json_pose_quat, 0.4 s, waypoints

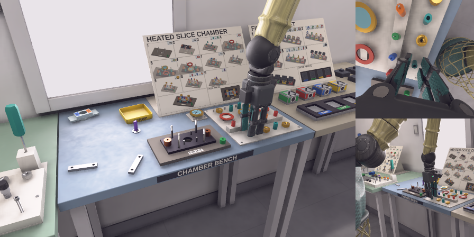R 439 -413 33, 1 0 -100, -78 63 -1, 26. Base. Camera 298 285 440, 44 -76 -48, -87 -49 -2
{"arm": {"position": [0.439, -0.413, 0.033], "rotation": [0.004, -0.431, 0.902, -0.001], "gripper": 0.026}, "base": [0.000, 0.000, 0.000]}

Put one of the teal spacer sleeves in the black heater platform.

{"arm": {"position": [0.440, -0.414, 0.033], "gripper": 0.000}, "base": [0.000, 0.000, 0.001]}
